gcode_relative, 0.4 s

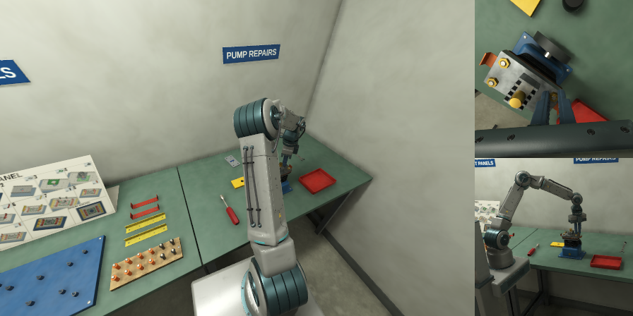R 485 -318 171, -2 0 -100, 74 -67 -1, 12. Base. Head -20 41. Camera 3 120 726, 71 -26 -66, -35 -94 0

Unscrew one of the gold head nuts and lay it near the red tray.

G91 G1 X-0.4 Y0.3 Z-0.6 A0.4 B-0.4 C50.3 S0.0
